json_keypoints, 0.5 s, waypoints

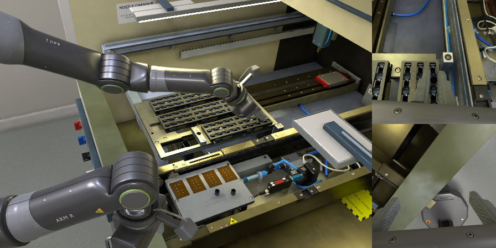R 596 65 1034, 0 0 -100, 0 -100 0, 110. L 696 650 969, 54 46 -70, 64 -77 0, 11. Camera 780 -203 1618, -28 71 -64, 93 38 1
{"right": {"points": [596.7, 65.2, 1154.5, 596.5, 130.0, 1034.4, 596.4, 0.0, 1034.6]}, "left": {"points": [631.1, 595.5, 1054.0, 706.3, 638.3, 969.4, 686.3, 662.2, 969.4]}}

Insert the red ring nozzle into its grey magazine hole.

{"right": {"points": [596.7, 65.3, 1154.4, 596.6, 130.2, 1034.3, 596.5, 0.2, 1034.4]}, "left": {"points": [632.7, 597.1, 1044.2, 704.3, 644.2, 959.6, 691.4, 659.5, 959.6]}}
